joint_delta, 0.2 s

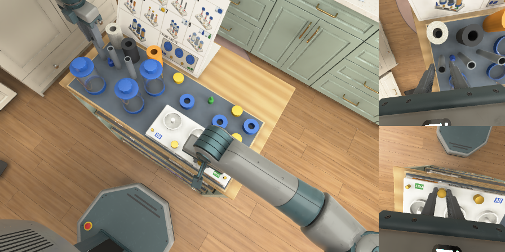R joints 85 38 -100 123 79 -82 -96, 481 -146 61, 0 0 -100, -4 100 0, 25. L joints 96 56 -105 93 93 -80 36, 626 409 117, -1 0 -100, 0 -100 0, 40. Torso joints 801. Base. Camera 350 -139 785, 28 13 -95, 55 -83 5

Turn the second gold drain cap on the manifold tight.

R488502518500499486832475 L483499497499489518502500 T499 B500500500
